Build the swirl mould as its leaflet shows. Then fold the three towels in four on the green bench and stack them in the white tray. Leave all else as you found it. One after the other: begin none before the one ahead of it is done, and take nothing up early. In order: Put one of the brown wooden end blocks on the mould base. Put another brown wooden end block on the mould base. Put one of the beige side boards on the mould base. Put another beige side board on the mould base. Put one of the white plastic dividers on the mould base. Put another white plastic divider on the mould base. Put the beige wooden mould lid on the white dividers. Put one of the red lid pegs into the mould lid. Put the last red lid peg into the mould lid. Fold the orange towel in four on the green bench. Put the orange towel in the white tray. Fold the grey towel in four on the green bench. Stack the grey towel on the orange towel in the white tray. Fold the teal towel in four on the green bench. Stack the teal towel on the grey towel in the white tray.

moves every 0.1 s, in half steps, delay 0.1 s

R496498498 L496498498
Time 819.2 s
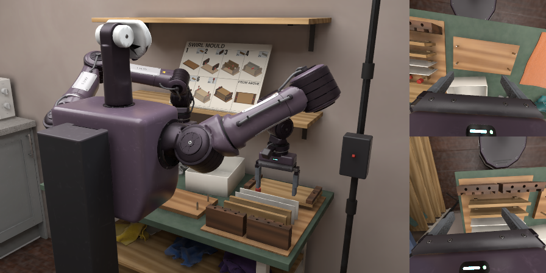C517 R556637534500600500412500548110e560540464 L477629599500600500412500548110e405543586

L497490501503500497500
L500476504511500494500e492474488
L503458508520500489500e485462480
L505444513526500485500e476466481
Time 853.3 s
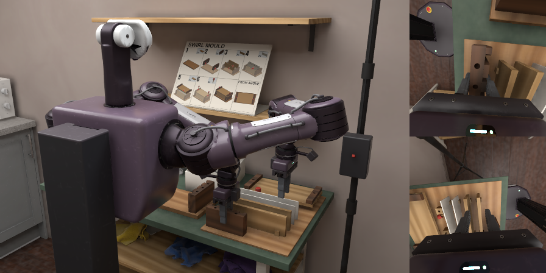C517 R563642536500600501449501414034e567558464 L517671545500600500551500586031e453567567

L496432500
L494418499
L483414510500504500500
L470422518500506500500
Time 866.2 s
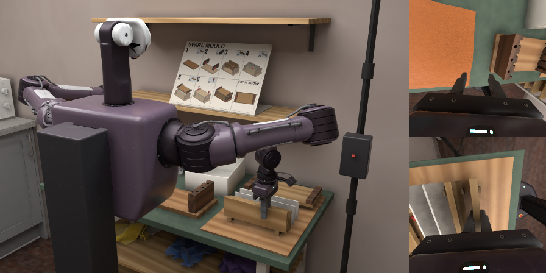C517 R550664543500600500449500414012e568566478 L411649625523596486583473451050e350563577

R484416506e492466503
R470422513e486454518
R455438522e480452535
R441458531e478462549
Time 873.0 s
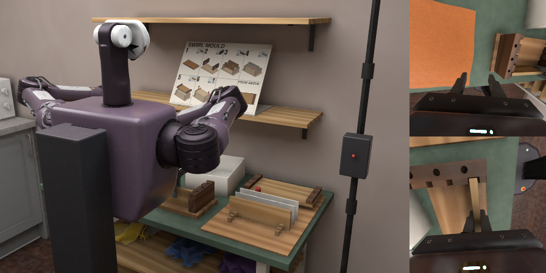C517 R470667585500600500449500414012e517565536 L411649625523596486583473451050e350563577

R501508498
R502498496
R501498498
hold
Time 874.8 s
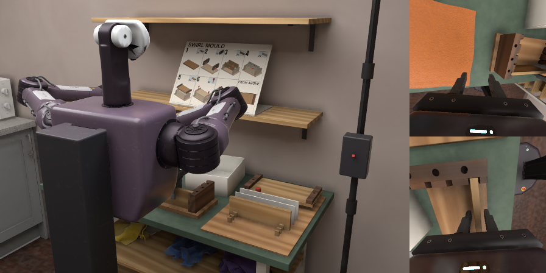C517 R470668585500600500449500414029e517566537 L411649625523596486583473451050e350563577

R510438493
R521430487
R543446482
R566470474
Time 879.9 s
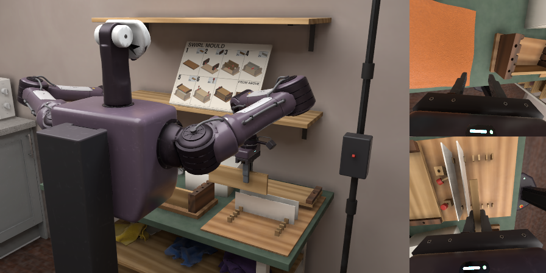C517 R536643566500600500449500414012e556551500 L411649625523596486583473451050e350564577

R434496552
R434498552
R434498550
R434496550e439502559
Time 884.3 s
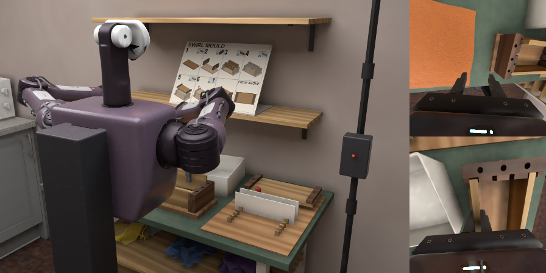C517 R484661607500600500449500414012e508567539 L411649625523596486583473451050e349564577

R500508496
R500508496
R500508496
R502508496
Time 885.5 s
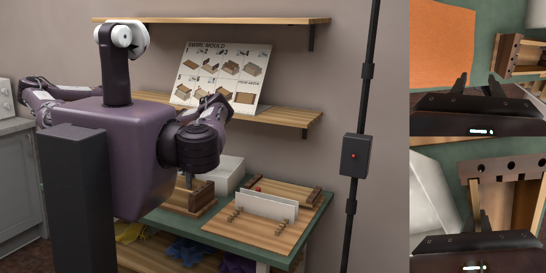C517 R484668607500600500449500414012e507572540 L411649625523596486583473451050e350563577

hold
R502498496
hold
hold
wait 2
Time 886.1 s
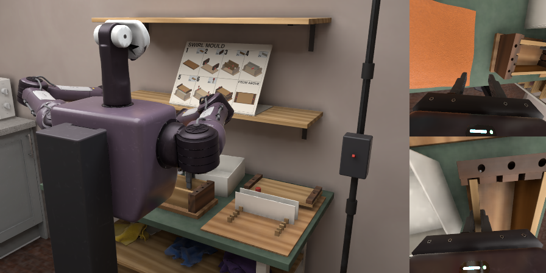C517 R484668607500600500449500414012e507572540 L411649625523596486583473451050e350564577

hold
hold
hold
R500498496500500500512
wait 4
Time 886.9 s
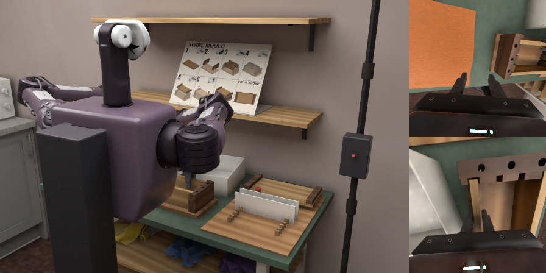C517 R484668607500600500449500414024e507572540 L411649625523596486583473451050e350564577

R502498495
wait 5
R501498494
hold
hold
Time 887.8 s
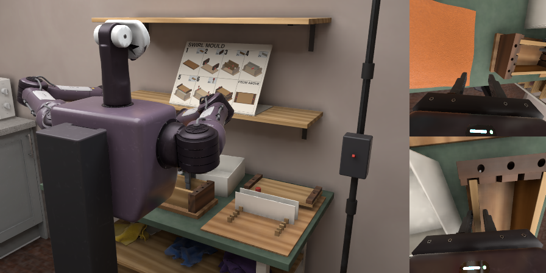C517 R484668607500600500449500414024e507572540 L411649625523596486583473451050e350564577

R501482494
R501462494
R508444491
R517432486
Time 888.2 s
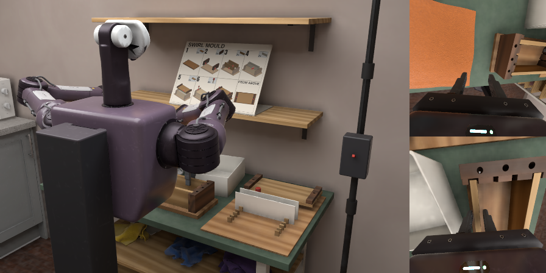C517 R484662607500600500449500414024e508569539 L411649625523596486583473451050e350564577

R540444474
R560466463
R569486456
R572496455e561484470
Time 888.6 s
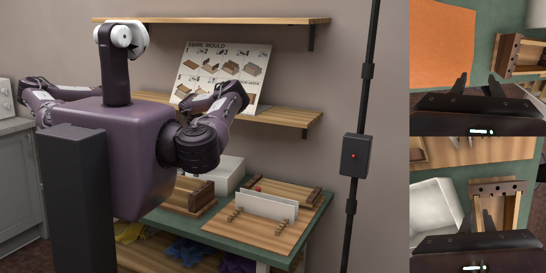C517 R492652602500600500449500414024e519561535 L411649625523596486583473451050e350564577

R572498455
R570498454
R568500454
R570498454
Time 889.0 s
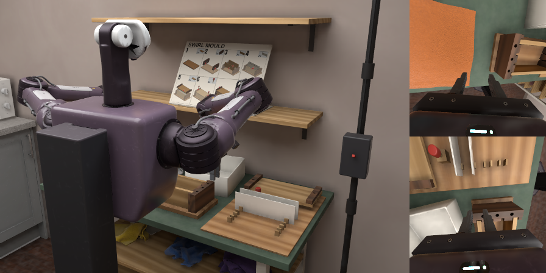C517 R510652592500600500449500414024e534557527 L411649625523596486583473451050e350563577

R572498455
R573500453500500500497e539492460
R571500453
R570498454
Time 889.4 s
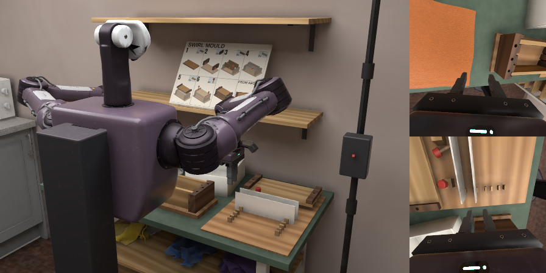C517 R526652582500600500449500414024e546556516 L411649625523596486583473451050e349564577

R572498455
R572498455
R570500454e527498459
R572502455e521494461
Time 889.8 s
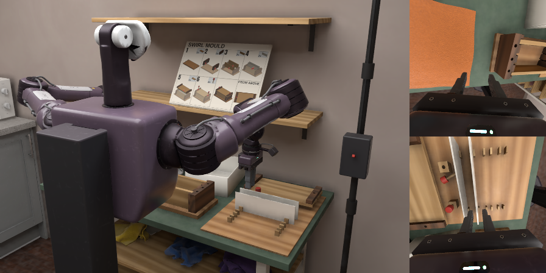C517 R542652573500600500449500414021e555555505 L411649625523596486583473451050e349564577

R571506457e520502465
R566516459e523520468
R556536466e522538479
R542556475e517548490
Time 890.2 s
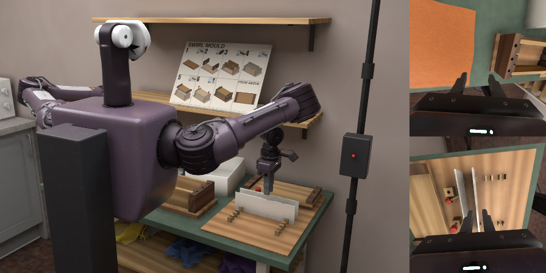C517 R557655564500600500449500414021e560556495 L411649625523596486583473451050e349564577

R523564486e509548504
R506560496e503542514
R499546497
R498530499
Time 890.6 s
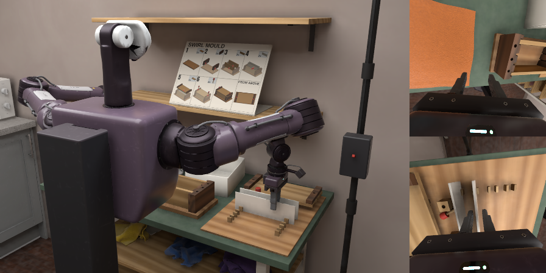C517 R561669562500600500449500414021e563565494 L411649625523596486583473451050e350564577

R499514497
hold
hold
hold
hold
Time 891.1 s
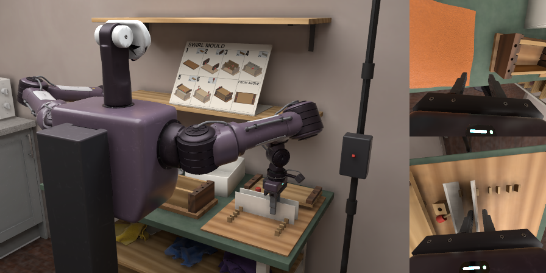C517 R561672562500600500449500414021e563568495 L411649625523596486583473451050e349564577

hold
R498498499
R497498501
hold
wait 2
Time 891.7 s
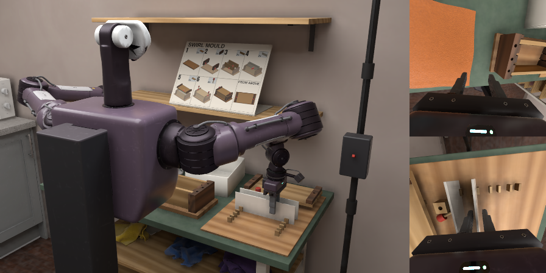C517 R561672562500600500449500414021e563568496 L411649625523596486583473451050e349564577

R502500496500500500479
hold
R499498497
hold
hold
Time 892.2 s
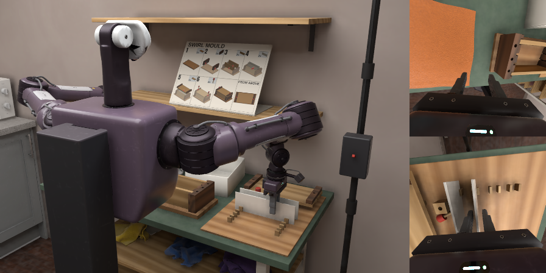C517 R561672562500600500449500414021e563568496 L411649625523596486583473451050e349564577

hold
hold
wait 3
R500478496
R500454496
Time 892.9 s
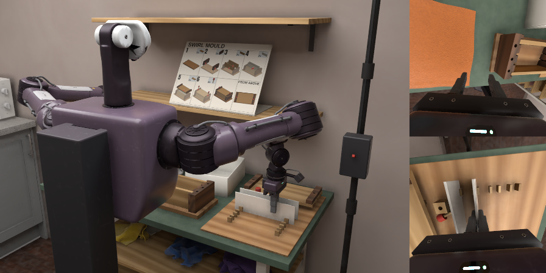C517 R561672562500600500449500414003e563568496 L411649625523596486583473451050e349564577

R499432497
R496418498
R483416504
R469424511e486462511
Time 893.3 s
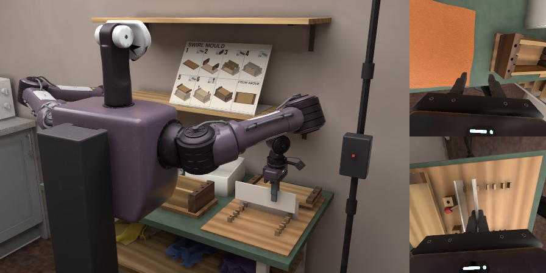C517 R561658562500600500449500414003e563562492 L411649625523596486583473451050e349564577

R450442520
R434462526
R424480528e473482543
R418492527500500500500e467476546
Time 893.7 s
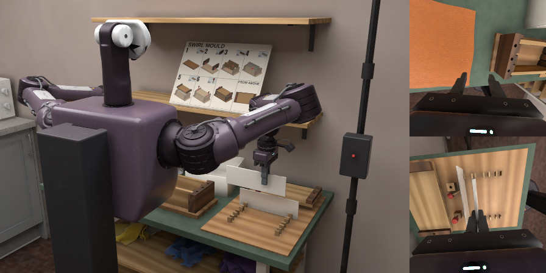C517 R552646566500600500449500414003e560556496 L411649625523596486583473451050e350563577

R417496525e468486547
R418496523e471498546
R419498521e468502547
R419498521
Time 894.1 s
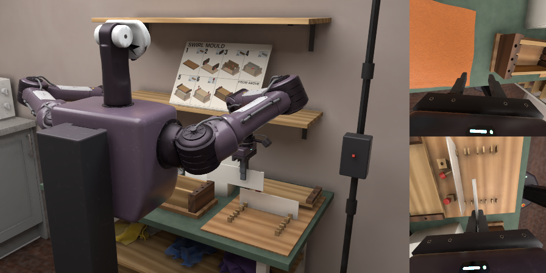C517 R534644573501600500449500414003e553552505 L411649625523596486583473451050e349564577

R416498522
R418498523e450486548
R418498523e444482548
R417496525e447496547
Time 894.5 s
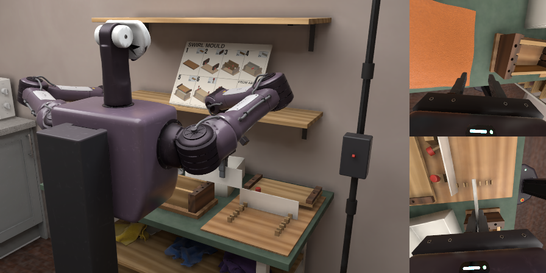C517 R513644579500600500449500414003e545551515 L411649625523596486583473451050e349564577

R417498525e447508547
R421500526e443510545
R421500526e438510543
R423502527
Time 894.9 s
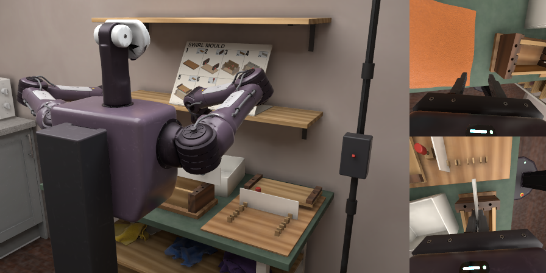C517 R494644585500600500449500414003e533551525 L411649625523596486583473451050e350563577

R430510524
R444518519
R460518515
R474514508
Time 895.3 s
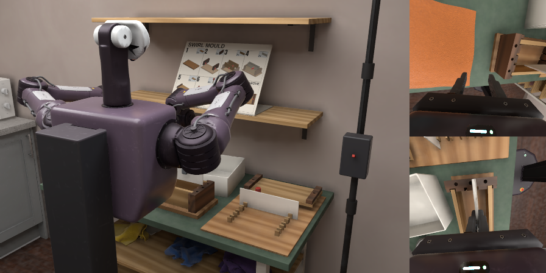C517 R479646591500600500449500414003e520554533 L410649625523596486583473451050e350564577

R488506503
hold
hold
hold
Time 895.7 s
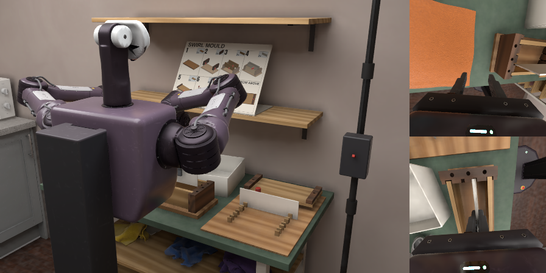C517 R475648593500600500449500414003e516556534 L411649625523596486583473451050e350564577

hold
hold
R502498495
hold
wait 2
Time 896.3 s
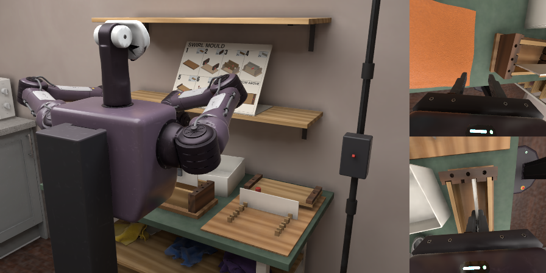C517 R475648593500600500449500414003e517556534 L411649625523596486583473451050e350564577

R502502496
R499506497
R499508497
R502510496
